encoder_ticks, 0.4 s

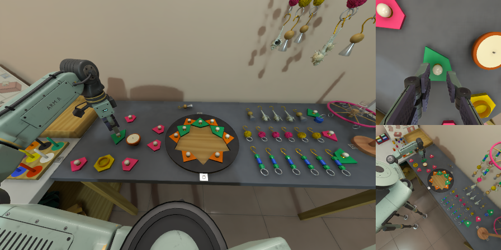R joints -75 103 77 97 -105 -101 35, 684 207 65, 0 -1 -100, -87 -50 0, 25. Torso joints 609. Base. Head -13 45. Camera 235 -18 462, 69 -17 -70, -23 -97 0
1198,3217,2927,3154,855,903,2441,25,609,0,0,2048,1896,2556

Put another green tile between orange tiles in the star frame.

1196,3210,2933,3163,867,909,2438,25,609,0,0,2048,1895,2556
